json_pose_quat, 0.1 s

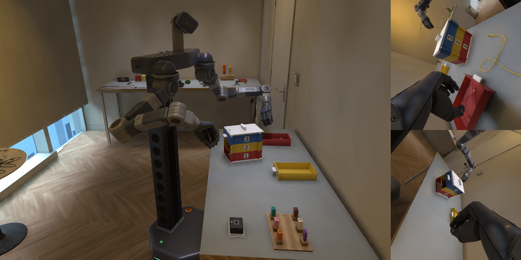R 359 -307 1093, 42 13 -90, -4 99 13, 0, tips 15 42 124, 21 51 126, 5 50 125, -12 51 122, -28 53 109. L 430 424 958, 38 -11 -92, 4 99 -10, 38, tips 15 -21 124, 21 -73 126, 4 -74 125, -13 -72 122, -28 -74 109. Base. Camera 814 -1244 1570, -46 81 -36, 88 48 -4
{"right": {"position": [0.359, -0.307, 1.093], "rotation": [0.214, -0.008, 0.974, 0.067], "gripper": 0.000, "thumb": [0.015, 0.042, 0.124], "index": [0.021, 0.051, 0.126], "middle": [0.005, 0.050, 0.125], "ring": [-0.012, 0.051, 0.122], "little": [-0.028, 0.053, 0.109]}, "left": {"position": [0.430, 0.424, 0.958], "rotation": [0.196, 0.009, 0.979, -0.054], "gripper": 0.038, "thumb": [0.015, -0.021, 0.124], "index": [0.021, -0.073, 0.126], "middle": [0.004, -0.074, 0.125], "ring": [-0.013, -0.072, 0.122], "little": [-0.028, -0.074, 0.109]}, "base": [0.000, 0.000, 0.000]}

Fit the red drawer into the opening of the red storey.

{"right": {"thumb": [0.016, 0.044, 0.123], "index": [0.021, 0.048, 0.125], "middle": [0.005, 0.049, 0.125], "little": [-0.028, 0.054, 0.109]}, "left": {"position": [0.425, 0.432, 0.942], "rotation": [0.217, -0.013, 0.974, -0.058], "gripper": 0.036, "thumb": [0.015, -0.023, 0.124], "index": [0.021, -0.070, 0.125], "middle": [0.004, -0.072, 0.125], "ring": [-0.013, -0.071, 0.122], "little": [-0.027, -0.074, 0.109]}}
